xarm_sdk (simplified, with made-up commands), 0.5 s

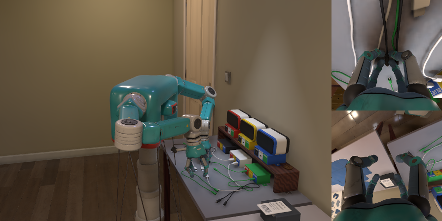R 348 -332 215, 16 2 -99, 62 78 12, 55, tips 0 -34 123, 34 0 123, 0 34 123, -34 0 123. L 277 220 14, 6 -8 -99, 15 99 -7, 16, tips 0 15 123, 15 0 123, 0 -14 123, -15 0 123. Base. Camera 570 -1514 816, -28 92 -27, 96 29 -1
right.set_servo_cartesian([348.1, -332.1, 215.3, 173.2, 6.3, 140.8])
right.set_gripper_position(372)
right.move_thumb(0.0, -34.1, 123.0)
right.move_index(34.0, 0.0, 122.8)
right.move_middle(0.0, 34.4, 123.5)
right.move_ring(-34.1, 0.0, 122.7)
left.set_servo_cartesian([276.8, 219.8, 13.8, -175.9, 4.3, 171.9])
left.set_gripper_position(107)
left.move_thumb(0.0, 14.8, 123.3)
left.move_index(14.9, 0.0, 123.3)
left.move_middle(0.0, -14.4, 122.9)
left.move_ring(-14.8, 0.0, 123.0)
base.move(0.0, 0.0, 0.0)

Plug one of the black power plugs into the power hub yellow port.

right.set_servo_cartesian([348.2, -332.1, 215.1, 173.2, 6.3, 140.8])
right.move_thumb(0.0, -35.0, 122.9)
right.move_index(33.7, 0.0, 122.7)
right.move_middle(0.0, 34.7, 123.4)
right.move_ring(-34.4, 0.0, 122.7)
left.set_servo_cartesian([276.1, 220.8, 9.6, -175.9, 4.3, 172.6])
left.set_gripper_position(51)
left.move_thumb(0.0, 9.7, 123.2)
left.move_index(9.8, 0.0, 123.3)
left.move_middle(0.0, -10.4, 122.9)
left.move_ring(-15.1, 0.0, 123.6)
